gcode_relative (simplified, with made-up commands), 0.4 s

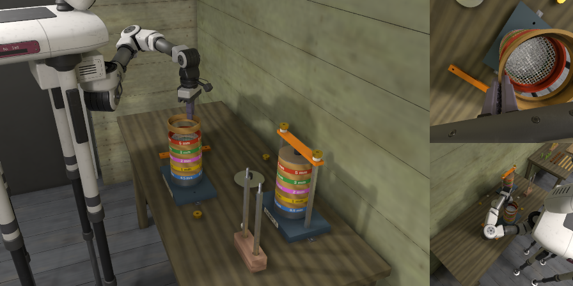R 537 -102 1038, 0 0 -100, -80 -61 0, 4. Base. Camera -88 -1309 1673, 45 75 -49, 85 -52 0

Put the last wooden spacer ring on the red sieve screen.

G91 G1 X-0.6 Y-0.7 Z-11.0 A0.0 B0.0 C0.0 S0.3
